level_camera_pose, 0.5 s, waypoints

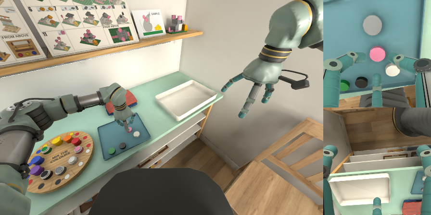R 301 268 318, 0 100 0, -100 0 -1, 142, tips 0 -82 147, 71 41 147, -71 41 147. L -207 542 411, 0 100 0, 65 0 76, 44, tips 0 30 147, 26 -15 147, -26 -15 147. Base. Camera 1382, 0 69 72, 100 0 0
R575567329500600500400500499142t500500500i500500500m500500500 L448636353500600500565500576044t500500500i500500500m500500500 B500500500

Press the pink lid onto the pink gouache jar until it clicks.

L448645353499600500565501576045m499499500
